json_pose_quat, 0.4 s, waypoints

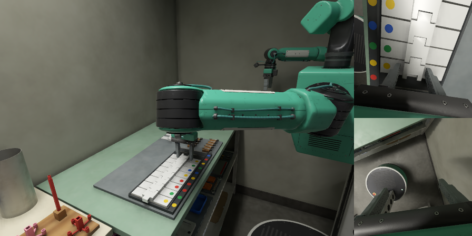R 361 -451 267, 0 0 -100, 0 -100 0, 110. L 526 268 43, 0 1 -100, 99 17 0, 54. Base. Camera 84 869 465, 59 -75 -30, -79 -61 -4
{"right": {"position": [0.361, -0.451, 0.267], "rotation": [0.001, -1.000, 0.000, 0.001], "gripper": 0.110}, "left": {"position": [0.526, 0.268, 0.043], "rotation": [0.001, -0.643, -0.766, -0.003], "gripper": 0.054}, "base": [0.000, 0.000, 0.000]}

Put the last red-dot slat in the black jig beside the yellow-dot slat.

{"right": {"position": [0.361, -0.451, 0.266]}, "left": {"position": [0.535, 0.259, 0.063], "rotation": [-0.002, -0.642, -0.767, 0.000]}}
